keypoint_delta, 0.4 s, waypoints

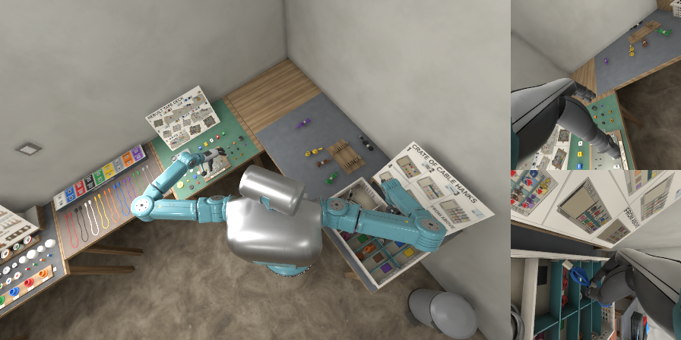R 460 1297 235, -32 88 -36, 92 19 -35, 1, tips 15 35 124, 16 58 125, 7 45 63. L -413 1142 540, 0 100 0, -62 0 -78, 96, tips 15 12 123, 21 -106 124, 4 -106 125. Base. Camera 1450, -16 91 38, 98 17 0

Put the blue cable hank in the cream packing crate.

R546500382501510536482503524t501507498i501492498m500500500 L500500500
